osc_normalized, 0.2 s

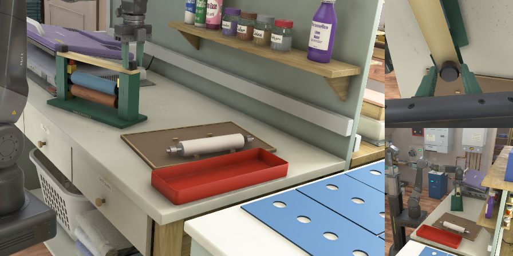R 526 17 202, 0 0 -100, 100 -7 0, 39. Camera -444 -1162 570, 69 64 -35, 70 -71 7

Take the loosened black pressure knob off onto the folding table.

[0.003, -0.003, -0.001, -0.001, 0.001, -0.209, 0.28]
